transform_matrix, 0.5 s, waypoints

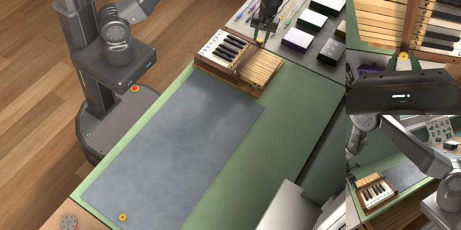R 523 416 91, 0 -1 -100, -96 -27 0, 34. Base. Camera 918 -766 1258, -33 45 -83, 81 59 -1
matrix: 0.268 -0.964 -0.003 0.523 -0.963 -0.268 -0.007 0.416 0.006 0.005 -1.000 0.091; gripper: 0.034
base: 0.000 0.000 0.000

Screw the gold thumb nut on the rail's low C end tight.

matrix: 0.972 -0.234 0.004 0.523 -0.234 -0.972 -0.008 0.416 0.005 0.007 -1.000 0.091
